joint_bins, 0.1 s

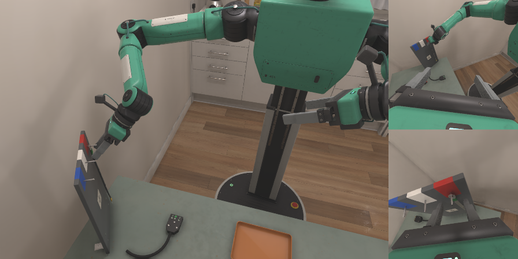R joints 63 72 -77 109 -151 74 -72, 620 -525 331, 56 -48 -68, -79 -57 -24, 50. L joints 61 27 -35 105 -73 87 -46, 523 28 576, -21 -82 -52, -91 36 -19, 110. Torso joints 842. Camera 1051 -10 924, -70 -29 -65, -39 92 0

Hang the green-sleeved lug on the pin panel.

126 128 128 138 125 136 134 117 128 128 128 128 128 128 128 255 128
